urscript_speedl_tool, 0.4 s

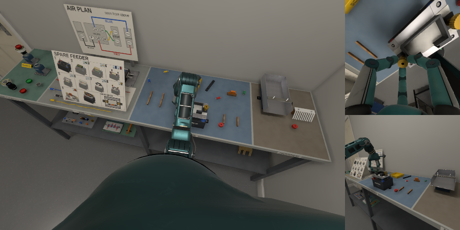R 49 679 490, 0 100 1, 11 1 -99, 23, tips 0 -20 152, 18 11 152, -17 10 152. Base. Camera 1688, 0 86 52, 100 0 0

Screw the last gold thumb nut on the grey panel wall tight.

speedl(in_tool([0.000, -0.001, 0.002, -0.01, -0.01, -0.67]), a=5)
rq_move(205)
set_thumb([0.000, -0.005, 0.000])
set_index([0.006, 0.002, 0.001])
set_middle([-0.006, 0.002, 0.000])
set_base([0.000, 0.000, 0.000])
